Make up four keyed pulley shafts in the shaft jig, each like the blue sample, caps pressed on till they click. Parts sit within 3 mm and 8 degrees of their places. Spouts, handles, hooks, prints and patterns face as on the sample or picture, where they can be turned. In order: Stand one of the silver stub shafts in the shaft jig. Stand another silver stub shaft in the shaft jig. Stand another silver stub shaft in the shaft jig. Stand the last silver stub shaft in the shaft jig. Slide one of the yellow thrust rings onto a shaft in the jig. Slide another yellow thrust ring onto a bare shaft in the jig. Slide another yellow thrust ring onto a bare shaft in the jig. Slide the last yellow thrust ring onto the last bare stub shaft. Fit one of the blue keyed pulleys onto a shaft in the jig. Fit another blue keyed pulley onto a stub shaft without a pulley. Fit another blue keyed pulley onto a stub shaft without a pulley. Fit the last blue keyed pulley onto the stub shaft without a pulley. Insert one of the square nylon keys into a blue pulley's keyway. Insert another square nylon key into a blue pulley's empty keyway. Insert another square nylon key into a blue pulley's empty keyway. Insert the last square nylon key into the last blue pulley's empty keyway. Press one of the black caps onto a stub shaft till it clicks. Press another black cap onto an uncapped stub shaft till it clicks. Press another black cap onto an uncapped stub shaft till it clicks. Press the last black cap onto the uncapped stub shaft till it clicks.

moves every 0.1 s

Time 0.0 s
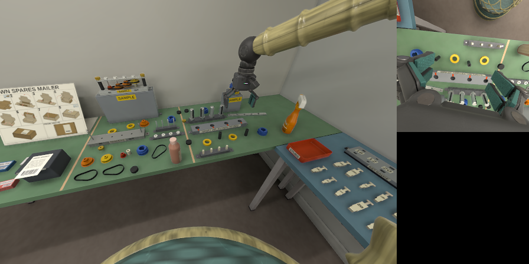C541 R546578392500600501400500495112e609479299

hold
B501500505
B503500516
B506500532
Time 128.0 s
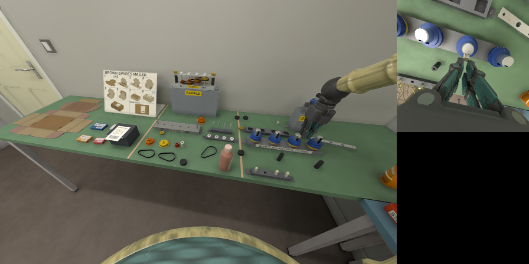C541 R633608374500600500598500481008e627479278

R500505501
R499505500
R499505500
R499506500
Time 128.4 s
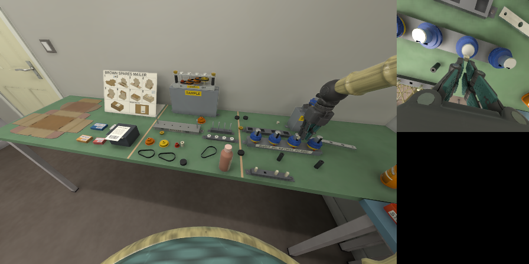C541 R633611375500600500598500481008e627480279

R499506500
R500505500
R500505500e506504500
R499505500e508505499
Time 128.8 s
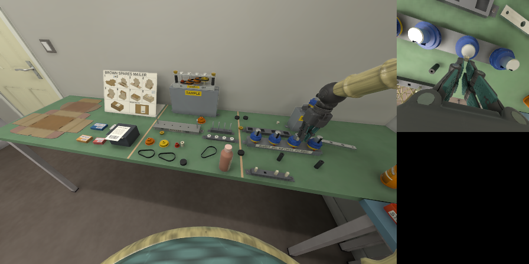C541 R633614375500600500598500481008e628482280

R499506500e506505500
R499506500e505504500
R499505500e505504500
R500505500e505504500
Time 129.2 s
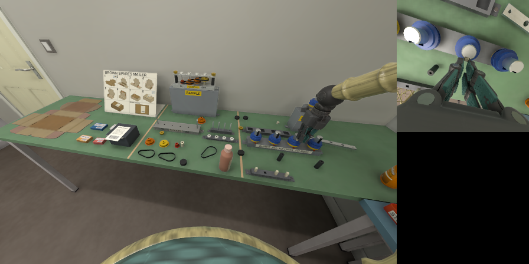C541 R633616375500600501598500481008e631484280

R500506500e505505501
R499506500
R499505500
R499505500
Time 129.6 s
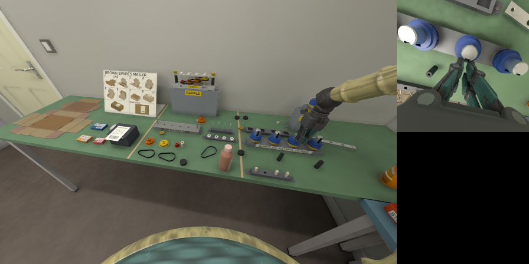C541 R633619375500600500598500481008e632485281

R499505500
hold
R499501500
hold
hold
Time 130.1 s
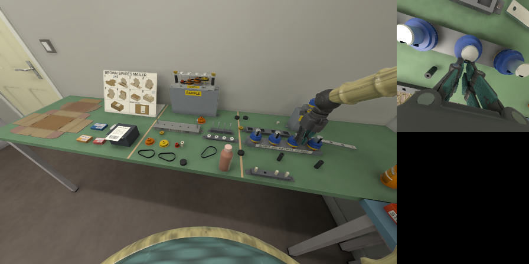C541 R633620375500600501598500481008e632486282

R499501500
R499503500500500500517
hold
hold
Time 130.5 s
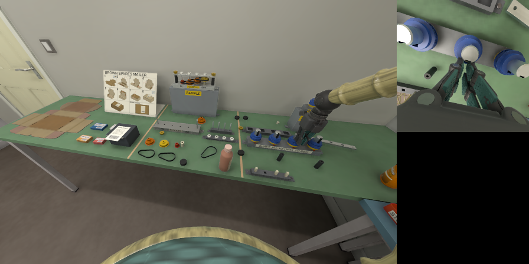C541 R633621375500600501598500481008e632486282

hold
hold
hold
R500498500
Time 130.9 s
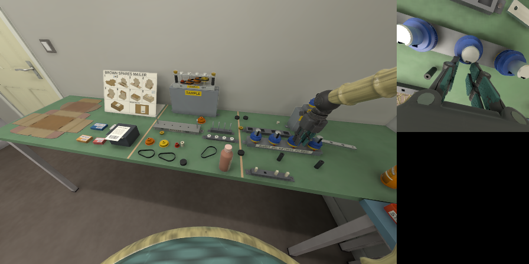C541 R632621375500600500598500481025e632486282

R500489500
R499481499
R495481494
R490486486
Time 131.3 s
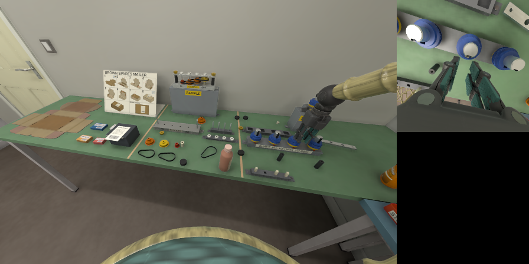C541 R631615373500600501598500481025e631483279

R483491476
R476497466
R471502460
R470505458
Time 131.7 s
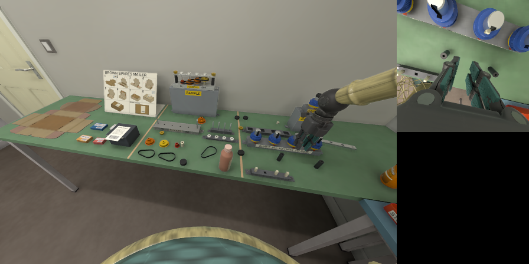C541 R621614358500600501598500481025e627476270

R470507458e472476488
R471508459e456470497
R470509460e454474501
R471512461e463481501
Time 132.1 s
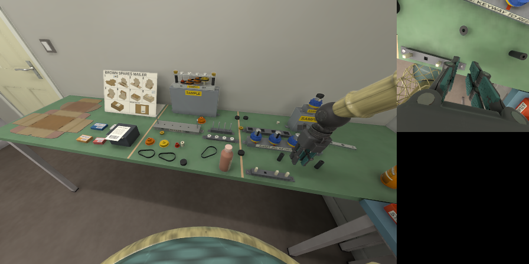C541 R608618340501600501598499481025e611465267

R476515464e475488503
R481517471e484494507
R487516482e492499511
R494513492e497502512
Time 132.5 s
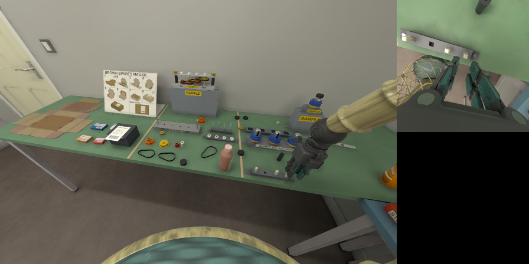C541 R601625329500600501598500481025e602462270

R498507498
R500503499
hold
hold
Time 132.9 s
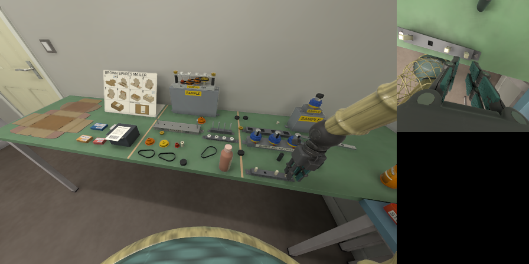C541 R601627329500600500598500481025e602463273

R499499500
hold
R500503500
R500509500
R500512501e507507510
R500511500e510507508
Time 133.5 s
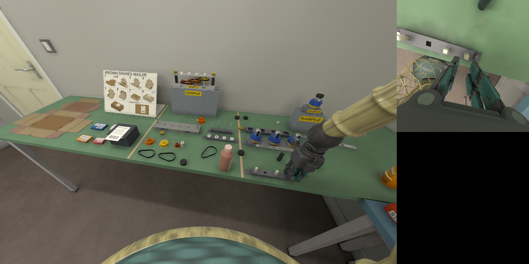C541 R601630329500600500598500481025e603464276

R500508499e507505506
R500504500e502502504
R499502501
hold
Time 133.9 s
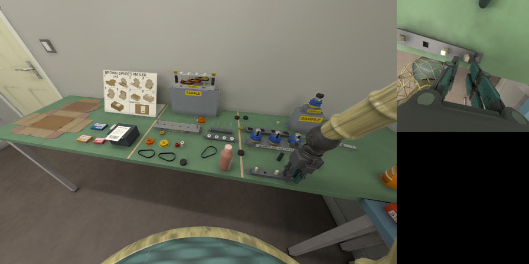C541 R601632329500600500598500481025e605466278

hold
R500499499501500500481
hold
hold
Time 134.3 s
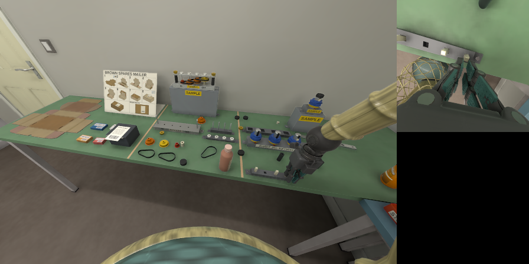C541 R601632329500600501598500481008e604466278

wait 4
R500500500
hold
hold
R500500500
R500497500e501497501
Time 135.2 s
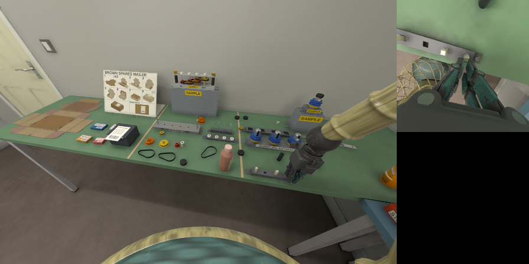C541 R601632329500600501598500481008e605466278

R500490500e501490501
R500482500e500483500
R499476499e500478496
R499473499e501477493
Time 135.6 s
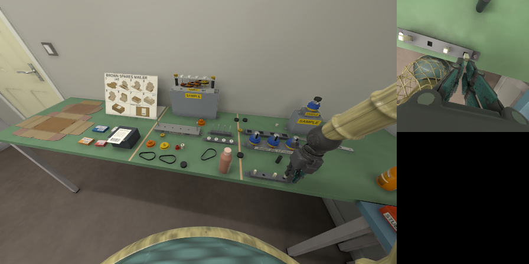C541 R601632329500600501598500481008e605466276

R500476500e501478497
R500478500e500479500
R500480500e500480502
R499479500e500479501
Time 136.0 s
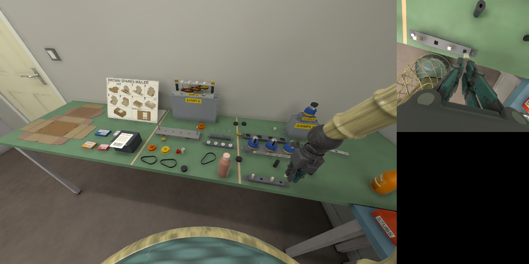C541 R601631329500600501598500481008e605464275

R499479500e500479501
R500479500e500479501
R500480500e500479502
R499481500e499480504
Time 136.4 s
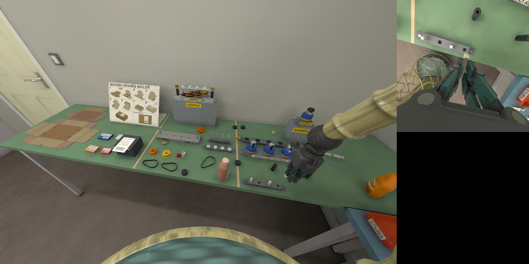C541 R601631329500600501598500481008e605465276

R499486500e499483508
Re499492506
hold
hold
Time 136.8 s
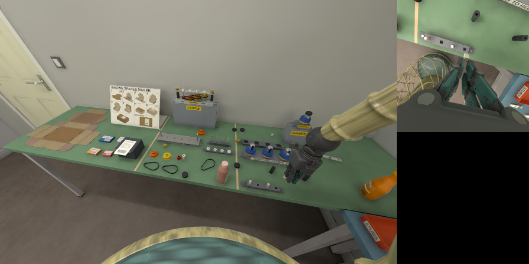C541 R601633329500600501598500481008e605466278

hold
hold
R508499506
R519499513
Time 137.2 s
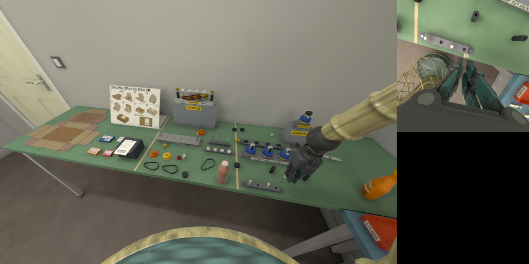C541 R601633330500600501598500481008e606467278

R530499521
R537498526
R540498529e529516499
R542498530e527517501
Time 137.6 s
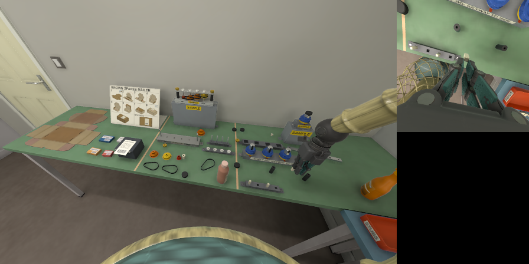C541 R615632339500600501598500481008e618473276

R542498530e525518502
R542498529e524519503
R542498529500499499500e523520504
R541499529e521521506
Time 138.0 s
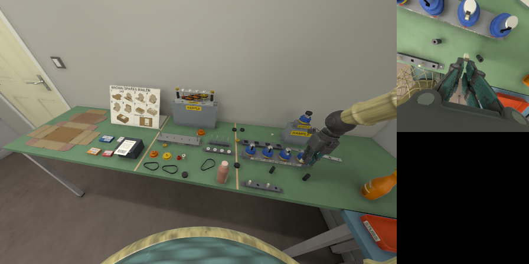C541 R636631354500600501598500481008e630482276

R541499530e523523505
R540499529e529527501
R536500525e529528499
R528502519e524525499
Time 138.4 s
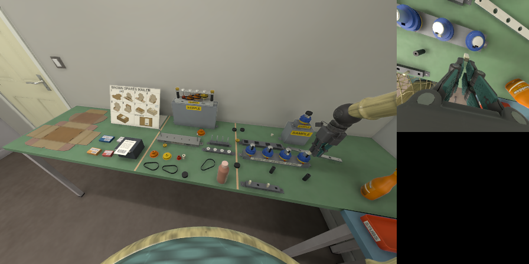C541 R652631365500600500598500481008e643493277

R515505512
R505508505
hold
R496500499500500500500
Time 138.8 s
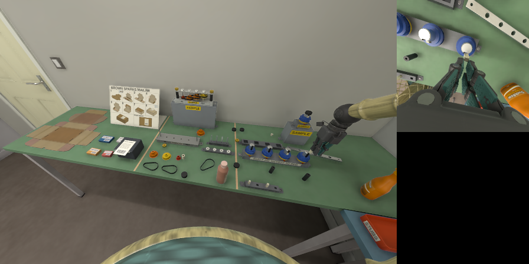C541 R657634369500600501598500481008e644498278

hold
hold
hold
hold
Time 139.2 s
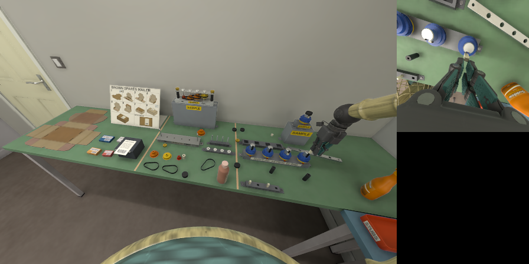C541 R658634369500600501598500481008e647498278

R503502500
hold
hold
hold
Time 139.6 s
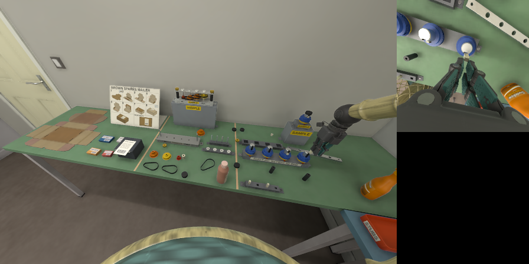C541 R658635369500600500598500481008e646499278

hold
R499500500
R500502500501500499500
R500504500
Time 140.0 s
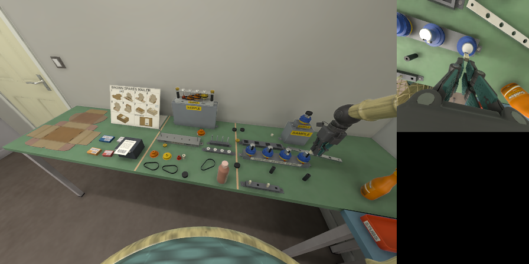C541 R659635369500600501598500481008e646498278

R499505500
R498505500
R499505500
R500505500
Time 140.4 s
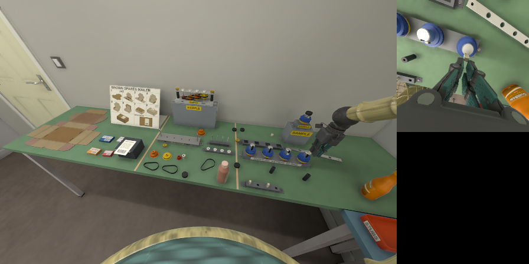C541 R659637369501600501598500481008e647499280

R500505500
R499505501
R499504501
R500504501
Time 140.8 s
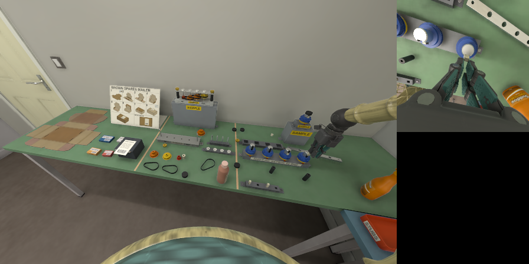C541 R658640370501600501598500481008e647501281

R500505500
R499506500
R499506500
R499505500
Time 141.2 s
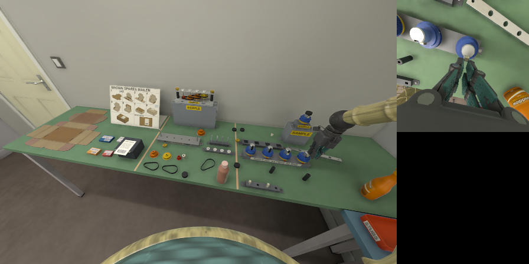C541 R659642370501600501598500481008e647502282

R499505500
R499505500
R500505500
R500505500
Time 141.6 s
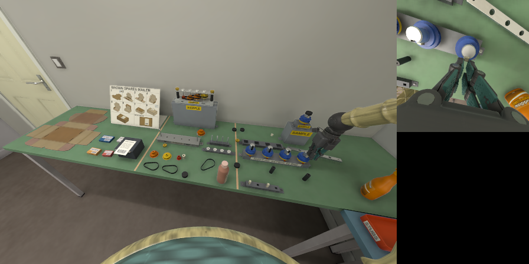C541 R659645370501600501598500481008e648503283

R499505500
R499505500
R499505500
R499505500
